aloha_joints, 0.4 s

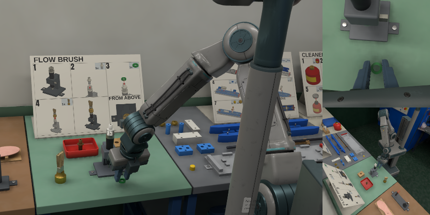R joints -11 33 48 124 -78 35 -85, 406 346 31, 38 15 -91, 37 -93 0, 20. Torso joints 490. Base. Camera -717 408 730, 91 -13 -38, -11 -99 8
[-0.186, 0.568, 0.834, 2.162, -1.361, 0.612, -1.485, 0.19, 0.490, 0.000, 0.000, 0.000]

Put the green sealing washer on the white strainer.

[-0.023, 0.458, 1.022, 2.042, -1.001, 0.722, -1.857, 0.14, 0.490, 0.000, 0.000, 0.000]
